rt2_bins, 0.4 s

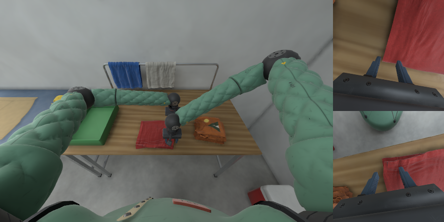R 509 -33 52, 0 1 -100, -1 100 1, 56. L 695 -46 51, 0 0 -100, -1 100 0, 43. Base. Head 0 46. Camera 146 -1 729, 69 0 -73, 0 -100 0

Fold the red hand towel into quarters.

0 128 128 128 127 127 128 148 128 128 128 128 128 128 155 128 128 128 128 128
